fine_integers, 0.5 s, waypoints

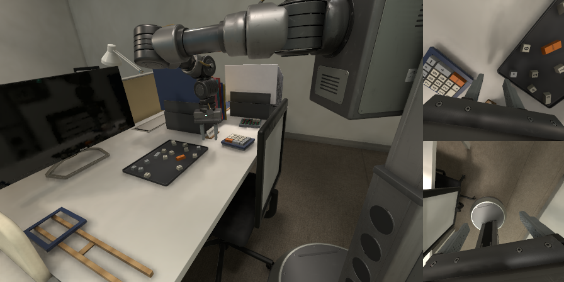R 351 -163 1034, 0 0 -100, 0 -100 0, 110. L 385 457 807, 0 0 -100, 16 99 0, 43. Camera -436 486 1184, 90 -4 -43, -7 -100 -6
35093,-16301,103393,-31411,1,8,11000,38457,45723,80748,2581,31284,28,4296

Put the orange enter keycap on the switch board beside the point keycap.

35098,-16300,103378,-31416,3,4,11000,32208,56657,79970,-6927,30611,-30,4296
